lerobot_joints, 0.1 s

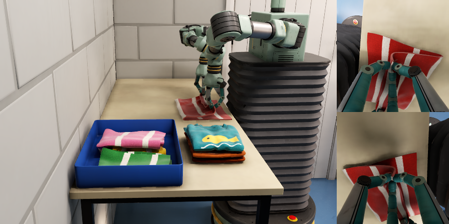R joints 82 23 -97 128 -135 105 117, 339 -57 54, -1 0 -100, -72 70 1, 4, tips 0 -12 143, 8 4 142, -8 3 142. L joints 102 34 -123 135 -124 76 126, 339 151 53, 0 0 -100, 70 72 0, 5, tips 0 4 146, 10 -8 145, -12 -8 144. Torso joints 324. Base. Camera 652 1603 506, -8 -95 -31, -100 8 1
{"right_j1.pos": 81.6, "right_j2.pos": 23.1, "right_j3.pos": -97.0, "right_j4.pos": 128.2, "right_j5.pos": -135.4, "right_j6.pos": 104.8, "right_j7.pos": 117.1, "right_grip.pos": 3, "right_thumb_x.pos": 0.0, "right_thumb_y.pos": -11.8, "right_thumb_z.pos": 142.9, "right_index_x.pos": 8.1, "right_index_y.pos": 3.8, "right_index_z.pos": 141.5, "right_middle_x.pos": -8.3, "right_middle_y.pos": 3.3, "right_middle_z.pos": 141.8, "left_j1.pos": 101.6, "left_j2.pos": 33.6, "left_j3.pos": -123.2, "left_j4.pos": 135.0, "left_j5.pos": -124.1, "left_j6.pos": 76.3, "left_j7.pos": 125.8, "left_grip.pos": 4, "left_thumb_x.pos": 0.0, "left_thumb_y.pos": 4.3, "left_thumb_z.pos": 145.8, "left_index_x.pos": 9.9, "left_index_y.pos": -7.8, "left_index_z.pos": 145.3, "left_middle_x.pos": -12.2, "left_middle_y.pos": -8.3, "left_middle_z.pos": 144.1, "t1.pos": 324.4, "forward.pos": 0.0, "left.pos": 0.0, "turn_left.pos": 0.0}

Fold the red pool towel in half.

{"right_j1.pos": 80.5, "right_j2.pos": 23.0, "right_j3.pos": -97.8, "right_j4.pos": 128.9, "right_j5.pos": -136.9, "right_j6.pos": 104.5, "right_j7.pos": 118.2, "right_grip.pos": 18, "right_thumb_x.pos": 0.0, "right_thumb_y.pos": 12.9, "right_thumb_z.pos": 125.8, "right_index_x.pos": -20.8, "right_index_y.pos": -12.0, "right_index_z.pos": 116.1, "right_middle_x.pos": 21.5, "right_middle_y.pos": -12.2, "right_middle_z.pos": 115.4, "left_j1.pos": 100.3, "left_j2.pos": 33.3, "left_j3.pos": -123.8, "left_j4.pos": 135.5, "left_j5.pos": -126.1, "left_j6.pos": 76.3, "left_j7.pos": 127.3, "left_grip.pos": 27, "left_thumb_x.pos": 0.0, "left_thumb_y.pos": -26.3, "left_thumb_z.pos": 121.1, "left_index_x.pos": -26.7, "left_index_y.pos": 15.9, "left_index_z.pos": 109.8, "left_middle_x.pos": 20.4, "left_middle_y.pos": 12.4, "left_middle_z.pos": 114.6, "t1.pos": 325.6, "forward.pos": 0.0, "left.pos": 0.1, "turn_left.pos": 0.0}
